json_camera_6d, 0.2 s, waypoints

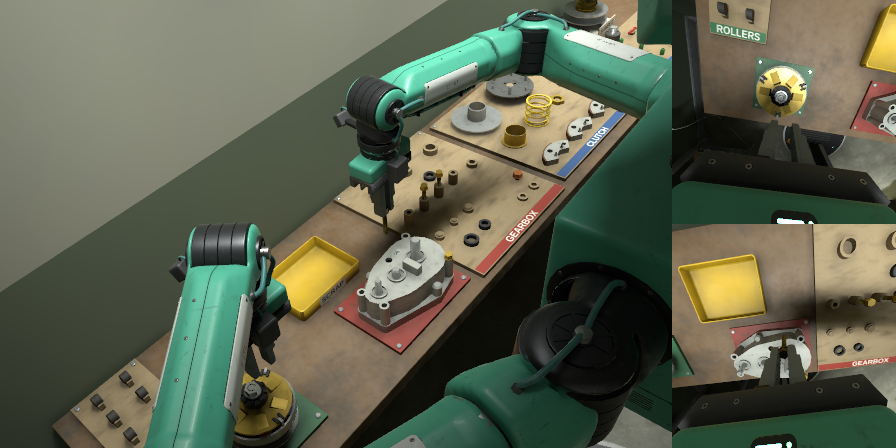R 84 -32 1113, 11 74 67, 63 -57 53, 12. L -104 187 863, 10 73 67, 66 -56 51, 19. Base. Camera 880, -10 -73 -67
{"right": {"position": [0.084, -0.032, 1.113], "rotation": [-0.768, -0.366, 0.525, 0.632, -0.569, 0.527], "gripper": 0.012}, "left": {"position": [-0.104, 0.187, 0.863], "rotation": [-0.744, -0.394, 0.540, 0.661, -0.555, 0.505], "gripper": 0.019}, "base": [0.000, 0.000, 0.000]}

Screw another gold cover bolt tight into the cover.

{"right": {"position": [0.063, -0.001, 1.076], "rotation": [-0.965, -0.087, 0.246, 0.240, -0.668, 0.705], "gripper": 0.000}, "left": {"position": [-0.104, 0.187, 0.863], "rotation": [-0.744, -0.395, 0.539, 0.661, -0.555, 0.506], "gripper": 0.019}, "base": [0.000, 0.000, 0.000]}
